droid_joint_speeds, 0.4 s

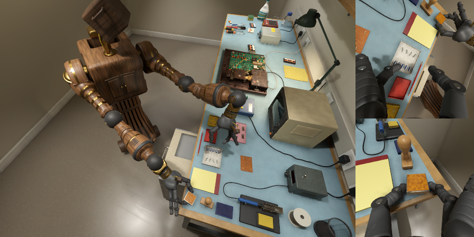R joints 70 -17 22 7 -37 69, 909 44 837, 76 35 -55, 47 -88 8, 44, tips 0 -26 146, 23 106 126, 0 36 149, -23 106 126. L joints 83 13 33 -150 105 -113, 787 291 970, 23 -41 -88, -39 -87 31, 59, tips 0 39 145, 23 -98 133, 0 -37 147, -23 -102 129. Torso joints 556. Camera 1059 -101 1713, -53 30 -79, 49 87 0

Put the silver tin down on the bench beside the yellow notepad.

[0.02, 0.00, -0.04, 0.00, 0.02, 0.00, 0.60, 0.000, -0.021, 0.003, 0.000, 0.000, 0.000, 0.000, 0.029, 0.002, 0.000, 0.000, 0.000, -0.01, 0.00, 0.01, 0.00, 0.01, 0.00, 0.53, 0.000, 0.000, 0.000, 0.000, 0.000, 0.000, 0.000, 0.000, 0.000, 0.000, 0.000, 0.000, 0.000]
